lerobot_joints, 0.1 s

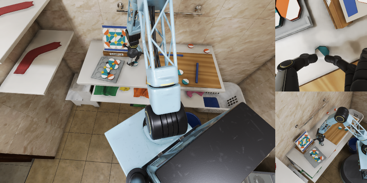R joints 23 42 3 113 -9 24 58, 625 -214 28, 1 -4 -100, 34 -94 4, 19, tips 0 -22 158, 30 125 157, 0 20 160, -30 124 157. Torso joints 541. Camera -5 167 854, 40 -26 -88, -55 -84 0
{"j1.pos": 22.5, "j2.pos": 41.8, "j3.pos": 3.2, "j4.pos": 113.4, "j5.pos": -9.3, "j6.pos": 23.7, "j7.pos": 58.2, "grip.pos": 13, "thumb_x.pos": 0.0, "thumb_y.pos": -22.3, "thumb_z.pos": 158.1, "index_x.pos": 30.3, "index_y.pos": 124.9, "index_z.pos": 156.8, "middle_x.pos": 0.0, "middle_y.pos": 20.2, "middle_z.pos": 160.1, "ring_x.pos": -30.3, "ring_y.pos": 124.4, "ring_z.pos": 156.9, "t1.pos": 540.5}

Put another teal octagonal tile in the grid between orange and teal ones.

{"j1.pos": 22.5, "j2.pos": 42.1, "j3.pos": 2.8, "j4.pos": 112.5, "j5.pos": -8.8, "j6.pos": 24.2, "j7.pos": 58.9, "grip.pos": 27, "thumb_x.pos": 0.0, "thumb_y.pos": -34.4, "thumb_z.pos": 158.6, "index_x.pos": 30.3, "index_y.pos": 124.3, "index_z.pos": 156.7, "middle_x.pos": 0.0, "middle_y.pos": 32.2, "middle_z.pos": 160.1, "ring_x.pos": -30.3, "ring_y.pos": 124.5, "ring_z.pos": 156.8, "t1.pos": 540.6}
